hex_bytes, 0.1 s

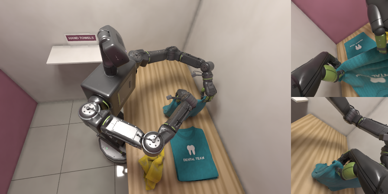R 271 758 506, 2 99 10, 14 -10 99, 4, tips 16 41 122, 23 61 126, 4 59 125, -13 54 121, -28 55 109. L 456 756 521, 3 99 -10, -30 10 95, 3, tips 19 -41 124, 21 -62 127, 4 -57 126, -13 -51 122, -28 -51 109. Base. Camera 1020, 6 82 57, 100 -7 0

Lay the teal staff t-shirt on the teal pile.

7E77AB814800800800FEB80080080080080080080080080080080080080080080080D7B88227E97F480AFFF800800800800800800800800800800800800800800800800800800
